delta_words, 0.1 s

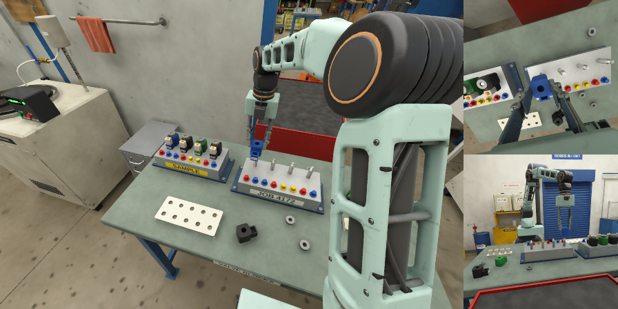R 94 439 524, 0 100 0, 96 0 -28, 41. Base. Head 17 44. Camera 640, 0 69 72, 100 0 0

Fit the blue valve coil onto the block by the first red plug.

R down 8 close 11 B500500500
